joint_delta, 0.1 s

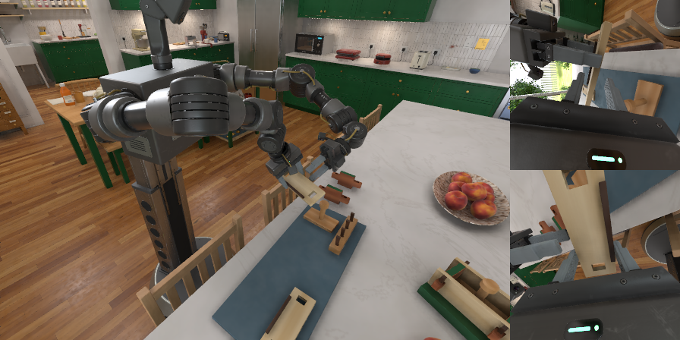R joints 109 13 -113 108 -44 -5 -142, 531 13 174, 26 39 -88, -48 -74 -47, 63. L joints 95 15 -127 58 3 76 -21, 587 40 192, -49 -74 -47, 26 39 -88, 38. Torso joints 831. Base. Camera 698 -657 667, -35 75 -56, 91 43 1

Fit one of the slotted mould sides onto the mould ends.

R501500500501500499501490 L495492500524500467499500 B500500500
